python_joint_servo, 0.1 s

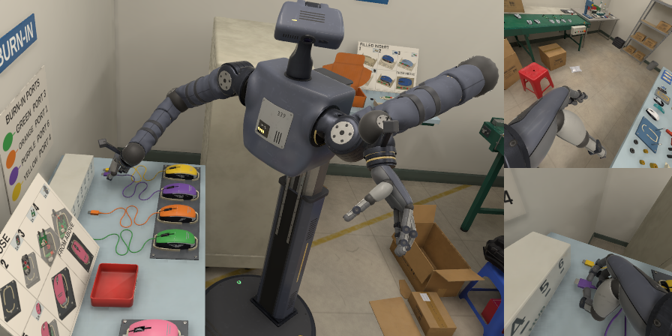R joints 2 58 -30 105 15 -103 166, 379 -511 34, 35 -27 -89, -61 -79 0, 5, tips 18 33 106, 19 60 109, 6 45 62, -10 42 56, -22 42 51. L joints 35 145 -26 142 83 -65 167, 338 486 466, 74 11 -66, 35 -90 24, 96, tips 15 12 123, 21 -106 124, 4 -106 125, -13 -107 122, -28 -104 102. Torso joints 771. Base. Camera 1020 749 991, -63 -56 -53, -72 68 14
right.servo_j([0.041, 1.004, -0.522, 1.829, 0.260, -1.805, 2.890])
right.gripper.move(0.005)
right.move_thumb(0.018, 0.033, 0.106)
right.move_index(0.019, 0.060, 0.109)
right.move_middle(0.006, 0.045, 0.062)
right.move_ring(-0.010, 0.042, 0.056)
right.move_little(-0.022, 0.042, 0.051)
left.servo_j([0.620, 2.532, -0.457, 2.474, 1.450, -1.132, 2.920])
left.gripper.move(0.096)
left.move_thumb(0.015, 0.012, 0.123)
left.move_index(0.021, -0.106, 0.124)
left.move_middle(0.004, -0.106, 0.125)
left.move_ring(-0.013, -0.107, 0.122)
left.move_little(-0.028, -0.104, 0.102)
torso.move(0.771)
base.move(0.000, 0.000, 0.000)

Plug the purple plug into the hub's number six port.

right.servo_j([0.030, 1.021, -0.506, 1.805, 0.271, -1.772, 2.877])
right.gripper.move(0.000)
right.move_thumb(0.019, 0.040, 0.102)
right.move_index(0.020, 0.051, 0.104)
right.move_ring(-0.011, 0.044, 0.055)
right.move_little(-0.021, 0.041, 0.052)
left.servo_j([0.618, 2.531, -0.457, 2.473, 1.449, -1.132, 2.920])
